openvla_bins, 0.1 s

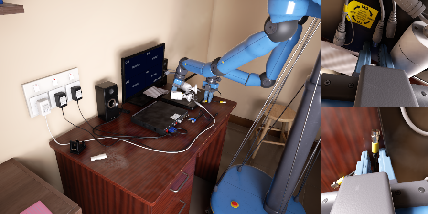R 315 -48 1572, -10 92 39, -80 -31 52, 19. L 79 -92 1581, -33 81 48, -11 47 -87, 17. Base. Camera 708, 3 -88 -48

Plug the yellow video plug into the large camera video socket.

126 129 126 128 128 128 52 134 129 128 127 132 122 47 128 128 128
